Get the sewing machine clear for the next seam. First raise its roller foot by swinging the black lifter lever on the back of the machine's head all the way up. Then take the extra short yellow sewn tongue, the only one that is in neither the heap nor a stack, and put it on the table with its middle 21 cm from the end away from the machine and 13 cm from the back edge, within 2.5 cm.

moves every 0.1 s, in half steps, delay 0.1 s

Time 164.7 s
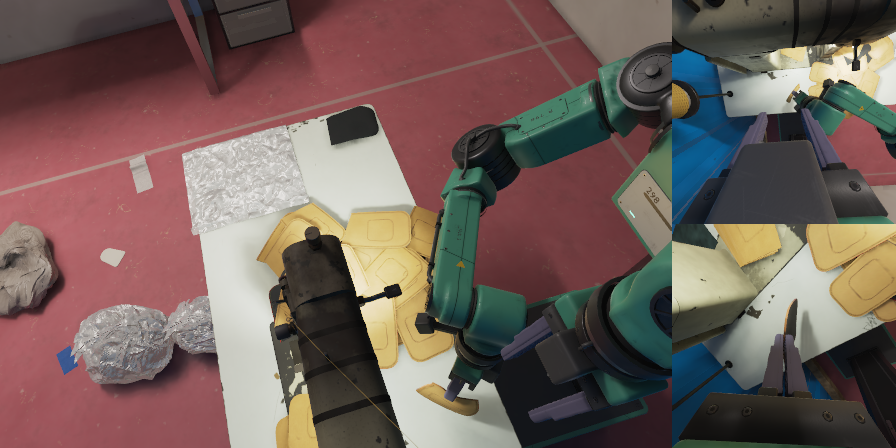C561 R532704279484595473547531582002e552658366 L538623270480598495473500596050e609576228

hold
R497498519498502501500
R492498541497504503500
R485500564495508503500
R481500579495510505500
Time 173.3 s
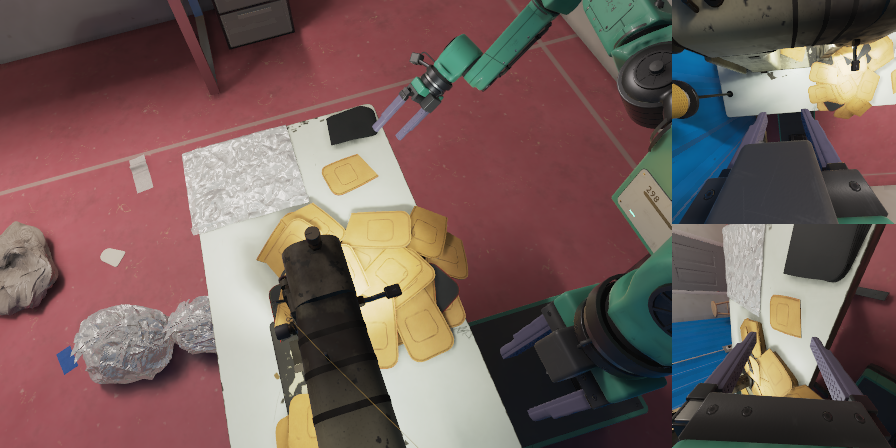C561 R514715430433569472564573526079e597616426 L538623271480598495473500596050e608576228

done
